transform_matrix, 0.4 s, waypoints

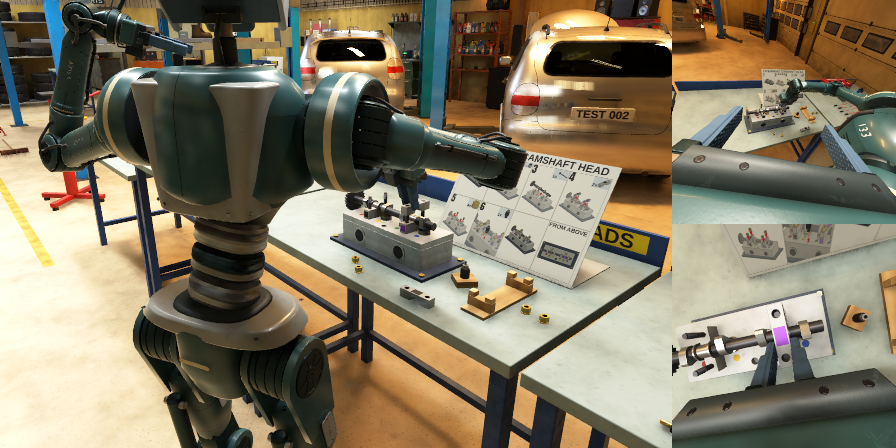R 504 -173 160, 30 -15 -94, -44 -90 0, 20. L 239 270 531, 55 -77 -31, -81 -58 0, 110. Base. Camera -661 -530 554, 84 41 -35, 43 -90 -1
right matrix: 0.845 -0.442 0.302 0.504 -0.414 -0.897 -0.153 -0.173 0.339 0.004 -0.941 0.160; gripper: 0.020
left matrix: 0.181 -0.814 0.551 0.239 -0.255 -0.580 -0.774 0.270 0.950 0.000 -0.313 0.531; gripper: 0.110
base: 0.000 0.000 0.000

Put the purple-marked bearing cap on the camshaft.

right matrix: 0.845 -0.441 0.303 0.503 -0.414 -0.897 -0.153 -0.172 0.339 0.003 -0.941 0.149; gripper: 0.009
